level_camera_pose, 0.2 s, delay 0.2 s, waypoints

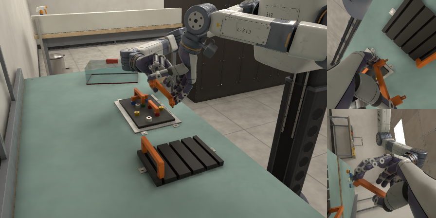R -8 281 730, 9 37 -92, 83 -54 -13, 26, tips 15 25 125, 23 66 126, 6 66 126, -10 40 66, -22 39 60. L 0 286 706, -80 59 -1, -55 -75 -36, 96, tips 15 15 122, 21 -110 122, 4 -110 124, -12 -106 122, -28 -104 103. Base. Camera 470, 0 44 90, 100 1 0
R498570433509537408583446487026t500500500i500500500m500500500r500500500l500500500 L500572427420559499445425464096t500500500i500500500m500500500r500500500l500500500 B500500500

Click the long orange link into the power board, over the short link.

R498571431509537408583446487009t500508500i500490500m500490500 L500571427420559499445425464094t502475505i498519504m500509501l501499500
